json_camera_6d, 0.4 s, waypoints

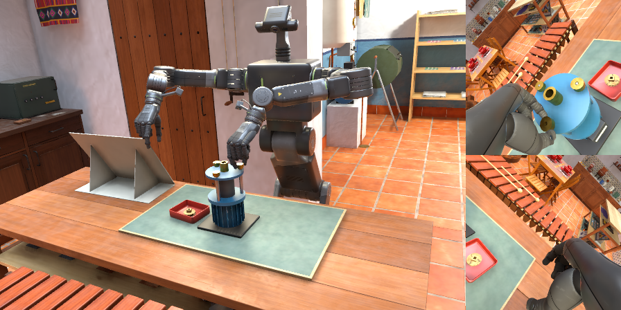R -293 -49 1415, 8 94 33, -33 34 -88, 40, tips 15 9 125, 15 84 126, 6 43 74, -10 40 66, -22 39 59. L 23 28 1260, 7 94 33, 77 -27 59, 11, tips 17 -29 124, 15 -65 125, 7 -45 64, -10 -43 57, -22 -41 52. Base. Camera 1519, -7 -94 -33
{"right": {"position": [-0.293, -0.049, 1.415], "rotation": [0.941, 0.042, -0.336, -0.330, 0.337, -0.882], "gripper": 0.040, "thumb": [0.015, 0.009, 0.125], "index": [0.015, 0.084, 0.126], "middle": [0.006, 0.043, 0.074], "ring": [-0.010, 0.040, 0.066], "little": [-0.022, 0.039, 0.059]}, "left": {"position": [0.023, 0.028, 1.260], "rotation": [-0.638, -0.210, 0.741, 0.766, -0.266, 0.585], "gripper": 0.011, "thumb": [0.017, -0.029, 0.124], "index": [0.015, -0.065, 0.125], "middle": [0.007, -0.045, 0.064], "ring": [-0.010, -0.043, 0.057], "little": [-0.022, -0.041, 0.052]}, "base": [0.000, 0.000, 0.000]}

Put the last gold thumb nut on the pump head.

{"right": {"position": [-0.293, -0.047, 1.415], "rotation": [0.941, 0.042, -0.336, -0.330, 0.337, -0.882], "gripper": 0.039, "thumb": [0.015, 0.009, 0.124], "index": [0.015, 0.085, 0.126], "middle": [0.006, 0.043, 0.074], "ring": [-0.010, 0.039, 0.065], "little": [-0.021, 0.040, 0.059]}, "left": {"position": [0.022, 0.028, 1.260], "rotation": [-0.997, 0.075, 0.014, -0.012, -0.332, 0.943], "gripper": 0.016, "thumb": [0.017, -0.026, 0.124], "index": [0.015, -0.068, 0.125], "middle": [0.007, -0.044, 0.066], "ring": [-0.010, -0.042, 0.058], "little": [-0.022, -0.041, 0.052]}, "base": [0.000, 0.000, 0.000]}
